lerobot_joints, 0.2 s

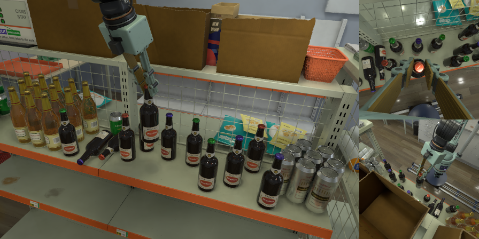R joints 28 9 98 -12 53 27, 652 -392 1345, 24 -31 -92, -76 -65 2, 29. Torso joints 91. Base. Camera -146 -315 1668, 85 -20 -49, -21 -98 4
{"j1.pos": 27.9, "j2.pos": 9.4, "j3.pos": 97.7, "j4.pos": -11.8, "j5.pos": 52.6, "j6.pos": 27.0, "grip.pos": 16, "t1.pos": 90.8, "forward.pos": 0.0, "left.pos": 0.0, "turn_left.pos": 0.0}

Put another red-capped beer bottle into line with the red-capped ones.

{"j1.pos": 22.1, "j2.pos": 9.3, "j3.pos": 97.5, "j4.pos": -15.0, "j5.pos": 55.4, "j6.pos": 40.0, "grip.pos": 0, "t1.pos": 90.9, "forward.pos": 0.1, "left.pos": 0.2, "turn_left.pos": 0.0}
